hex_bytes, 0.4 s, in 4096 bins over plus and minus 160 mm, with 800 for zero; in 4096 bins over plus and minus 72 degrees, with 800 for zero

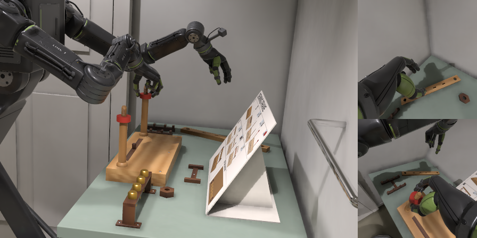R -100 348 1656, -10 95 29, 92 -2 40, 37, tips 16 22 124, 24 74 126, 7 75 125, -11 43 56, -22 41 51. L 191 304 1781, 29 94 -19, -53 -1 -85, 54, tips 15 -13 124, 24 -81 125, 7 -81 125, -10 -41 66, -22 -39 59. Base. Camera 547, 2 25 97, 100 -7 0

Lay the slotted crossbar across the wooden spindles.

8008008008008008005F07FC76D80180086D80180085B8017F87E98637F97EF83A800800800800800800705800800800800800800800800800800800800800800800800800800
